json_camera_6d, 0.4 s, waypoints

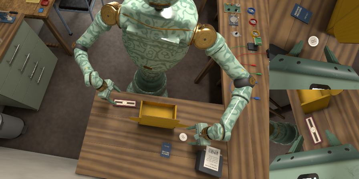R -112 47 983, 55 49 67, -28 87 -41, 76. L 321 270 920, -41 33 85, 0 -93 37, 72. Base. Camera 1893, -3 -37 -93
{"right": {"position": [-0.112, 0.047, 0.983], "rotation": [0.789, -0.039, -0.613, -0.277, 0.869, -0.411], "gripper": 0.076}, "left": {"position": [0.321, 0.270, 0.920], "rotation": [-0.913, -0.153, -0.379, 0.003, -0.930, 0.367], "gripper": 0.072}, "base": [0.000, 0.000, 0.000]}

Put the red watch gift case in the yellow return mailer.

{"right": {"position": [-0.088, 0.066, 1.003], "rotation": [0.887, -0.069, -0.456, -0.117, 0.922, -0.368], "gripper": 0.076}, "left": {"position": [0.320, 0.271, 0.923], "rotation": [-0.915, -0.152, -0.374, 0.004, -0.929, 0.370], "gripper": 0.072}, "base": [0.000, 0.000, 0.000]}
